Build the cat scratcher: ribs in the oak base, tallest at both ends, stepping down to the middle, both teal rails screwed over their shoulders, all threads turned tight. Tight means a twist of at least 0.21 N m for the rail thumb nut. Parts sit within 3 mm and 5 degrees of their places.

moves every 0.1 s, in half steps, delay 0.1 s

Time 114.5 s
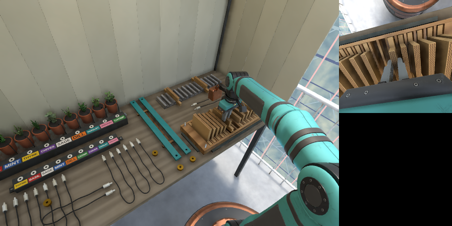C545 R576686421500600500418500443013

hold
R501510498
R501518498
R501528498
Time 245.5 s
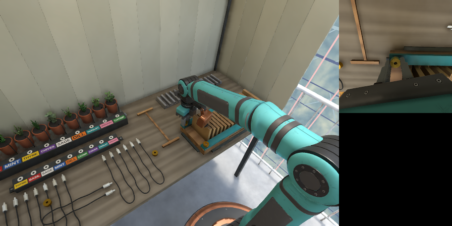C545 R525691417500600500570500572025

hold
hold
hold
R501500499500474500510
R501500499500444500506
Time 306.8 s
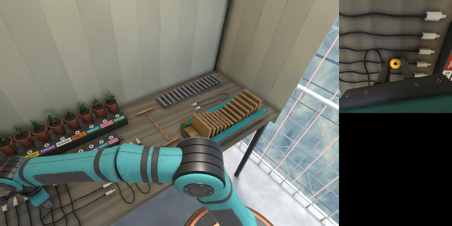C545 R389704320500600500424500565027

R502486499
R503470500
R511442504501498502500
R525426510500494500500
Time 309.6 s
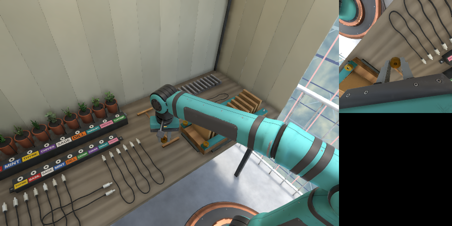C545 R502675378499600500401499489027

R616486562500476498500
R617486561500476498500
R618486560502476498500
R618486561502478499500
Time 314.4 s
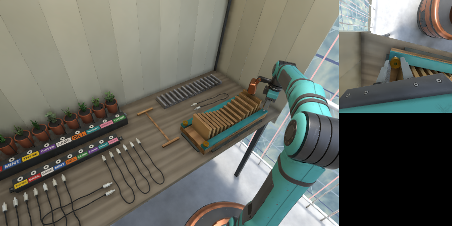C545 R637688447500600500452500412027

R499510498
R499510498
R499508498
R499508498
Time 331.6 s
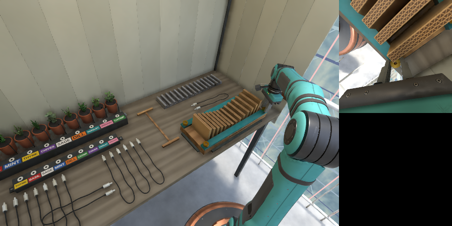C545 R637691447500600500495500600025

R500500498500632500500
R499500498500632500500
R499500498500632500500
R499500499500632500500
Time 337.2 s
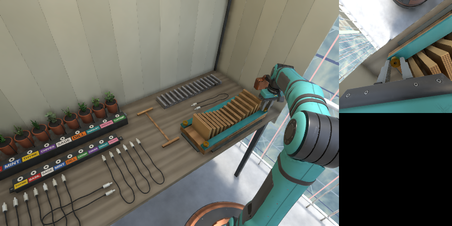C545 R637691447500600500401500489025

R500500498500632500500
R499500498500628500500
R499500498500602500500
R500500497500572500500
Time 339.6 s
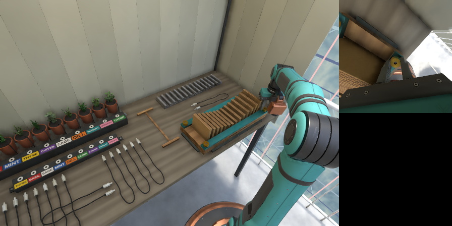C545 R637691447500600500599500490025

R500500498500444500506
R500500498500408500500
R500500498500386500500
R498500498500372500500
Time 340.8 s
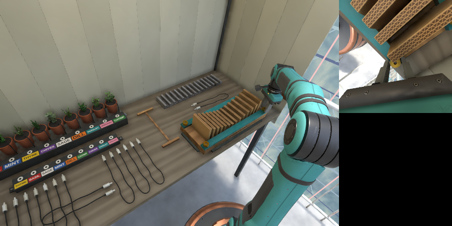C545 R637691447500600500474500597031

R499500497502368501500
R500500497502368501500
R500500497502368499500
R501500497502368499500
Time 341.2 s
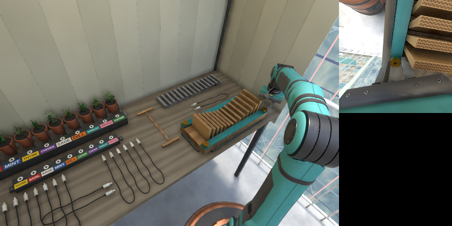C545 R637691447500600500411500546031

R499500498500366500500
R500500498500366500500
R498500498500368500500
R499498497500368500500
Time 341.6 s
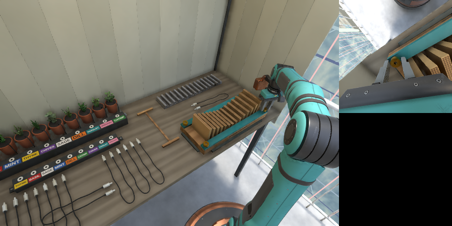C545 R637691447500600500406500465031

R499500497500368500500
R500500500500368500500
R499500498500368500500
R499500498500368500500
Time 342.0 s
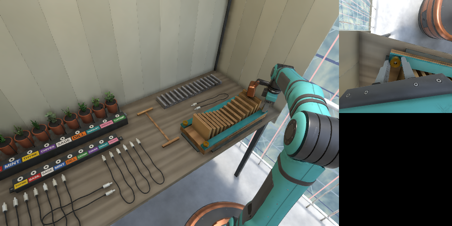C545 R637691447500600501463501407031

R500500498500370500500
R500500498500384500500
R500500498498404500500
R499500497498442499500
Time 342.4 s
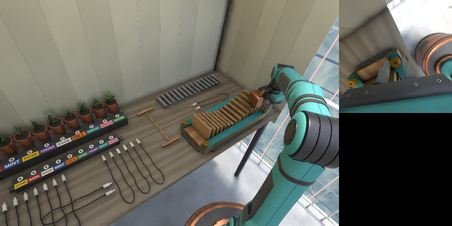C545 R637691447500600501533501406031

R499500497500474500500
hold
hold
hold
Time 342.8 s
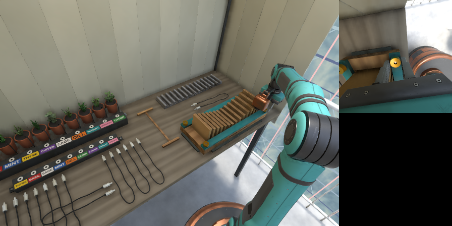C545 R637691447500600500563500423031

R498500499500524500469
R500500500500550500500
R500500500500584500500
R500500500500606500500
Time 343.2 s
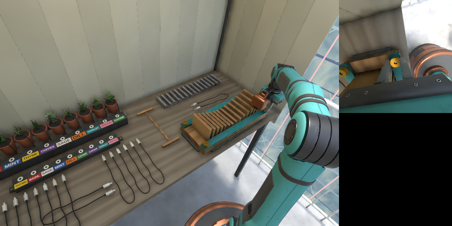C545 R637691447500600500553500415026

R500500500500620500500
R500500500500624500500
R500500500500624500500
R500500500500624500500
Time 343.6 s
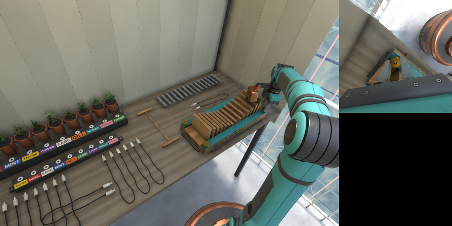C545 R637691447500600500486500401025

R500500500500624500500
R499500498502624499500
R499500498502624499500
R500500500501624498500
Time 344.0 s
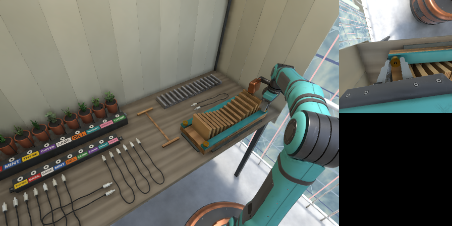C545 R637691447500600500421500439025

R500500500500624500500
R500500500500622500500
R500500500502622498500
R500500500502622498500
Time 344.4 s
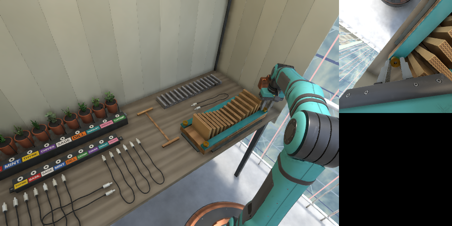C545 R637691447499600499401499512025

R500500500501624497500
R499500498500624500500
R499500498500624500500
R498500499500622500500
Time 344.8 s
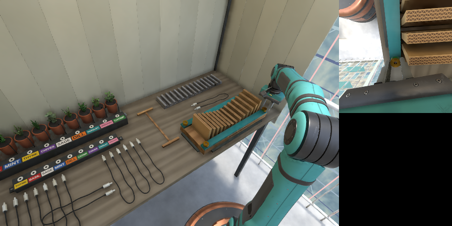C545 R637691447500600500437500578025

R498500499500622500500
R500500500500620500500
R500500500500608500500
R500500500500590500500
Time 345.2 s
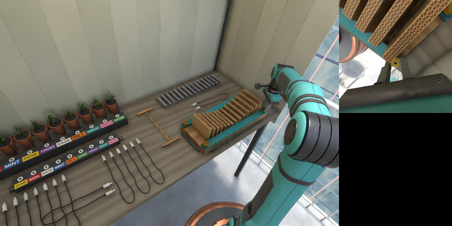C545 R637691447500600500509500600025

R499500498500568500500
R499500498500550500500
R499500498500540500500
R499500498500536500500
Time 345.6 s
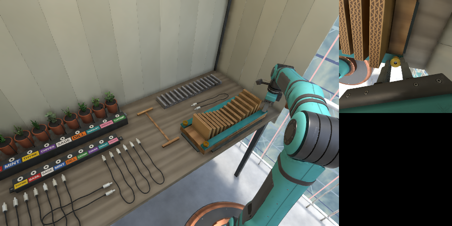C545 R637691447500600500554500584025

R499500498500534500500
R499500498500534500500
R499500499500536500500
R499500499500536500500
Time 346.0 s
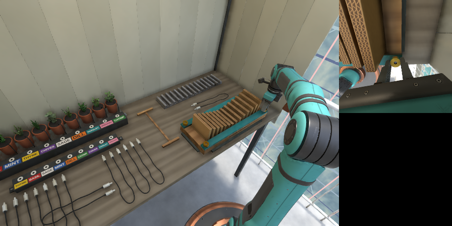C545 R637691447500600500569500572025

R500500500500536500500
R500500500500534500500
R500500500500524500500
hold
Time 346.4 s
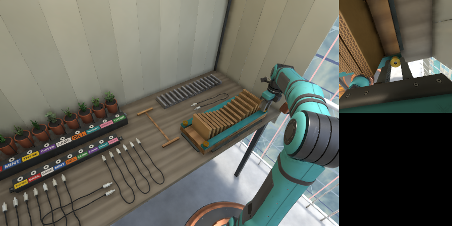C545 R637691447500600500585500553026

hold
hold
R499500497502504501516
hold
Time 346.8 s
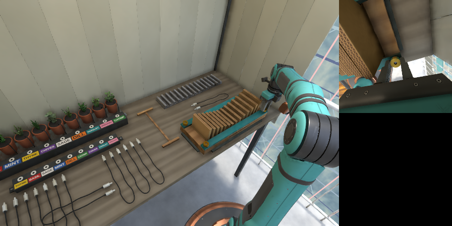C545 R637691447500600500587500550026

hold
hold
hold
hold
R501492498
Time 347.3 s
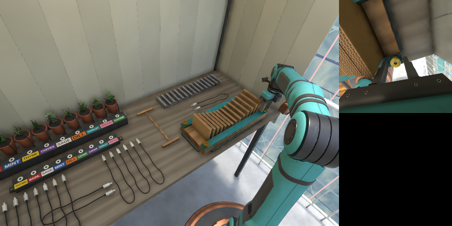C545 R637691447500600500588500548042

R501480498
R501456498
R498428499
R493404496
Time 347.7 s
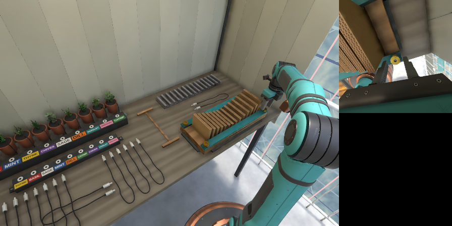C545 R637686447500600500588500548042

R481390494
R464386487
R445390484
R432400479
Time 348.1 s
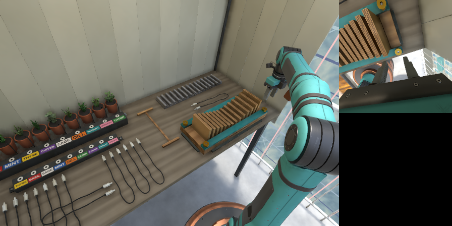C545 R633667446500600500588500548042

R425410479
R429422480
R439436483
R453454486
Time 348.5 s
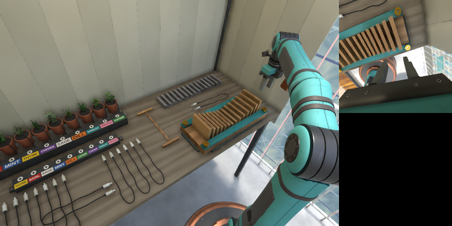C545 R620651443500600500588500548042

R467468489
R481484492
hold
R499498497
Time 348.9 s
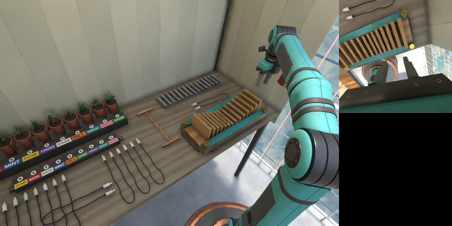C545 R614645441500600500588500548042

hold
hold
hold
hold
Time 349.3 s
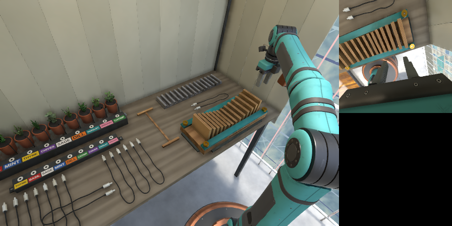C545 R614645441500600500588500548042

hold
hold
hold
hold
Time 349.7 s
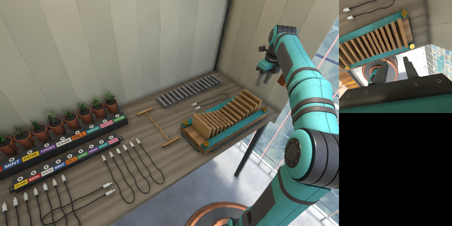C545 R614645441500600500588500548042

done
